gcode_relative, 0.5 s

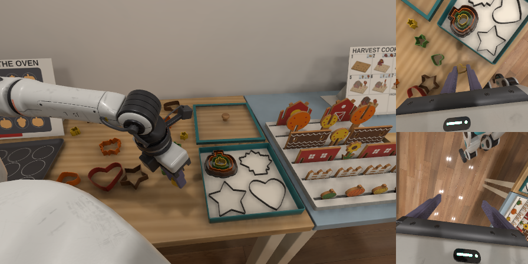R 300 -369 324, 0 0 -100, 56 83 0, 128. L 346 310 85, 24 0 -97, -2 -100 0, 28. Base. Head 40 40. Camera 135 55 526, 58 49 -64, 65 -76 0

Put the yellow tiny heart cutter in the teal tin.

T2 G91 G1 X91.3 Y-92.2 Z0.4 A-0.1 B-0.2 C40.5 S19.7
